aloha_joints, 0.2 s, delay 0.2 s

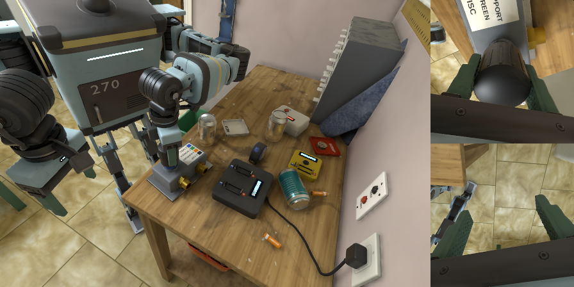R joints 117 49 -82 104 98 -102 19, 476 -251 1083, 0 0 -100, 61 -79 0, 80. L joints 110 9 -83 90 90 -98 155, 454 -22 1025, -1 1 -100, 96 -28 -1, 53. Torso joints 456. Base. Camera 828 -215 1464, -52 51 -69, 65 75 7
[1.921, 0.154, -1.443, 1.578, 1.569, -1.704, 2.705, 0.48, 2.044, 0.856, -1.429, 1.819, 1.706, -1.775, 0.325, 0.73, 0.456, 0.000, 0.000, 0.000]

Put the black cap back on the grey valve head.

[1.883, 0.159, -1.466, 1.587, 1.533, -1.675, 2.706, 0.39, 2.044, 0.856, -1.429, 1.818, 1.706, -1.775, 0.325, 0.73, 0.456, 0.000, 0.000, 0.000]
